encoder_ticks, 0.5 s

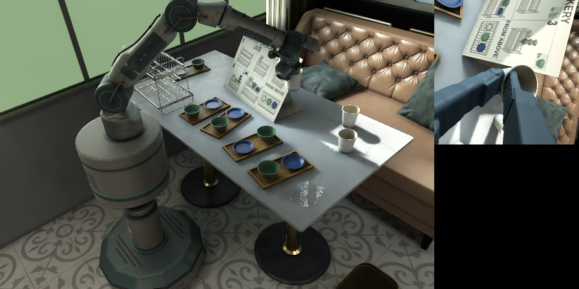R joints 41 40 76 44 66 24, 635 -321 1004, 47 43 -77, 86 -3 50, 6. Torso joints 120. Base. Camera -389 -1217 1717, 46 64 -62, 78 -63 -7
2516,2506,2915,2544,2797,2326,6,120,0,0,2048

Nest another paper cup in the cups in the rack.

2492,2325,3117,2525,2811,2303,4,120,0,0,2048
